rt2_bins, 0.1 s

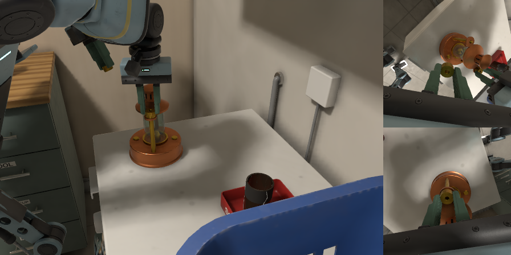R 489 5 173, 0 0 -100, -100 1 0, 23. L 369 139 240, 39 -15 -91, 70 -59 40, 24. Base. Camera 553 -681 537, 5 85 -52, 100 -6 -1

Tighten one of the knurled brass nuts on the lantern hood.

0 128 128 128 128 128 150 225 128 128 128 128 128 128 225 128 128 128
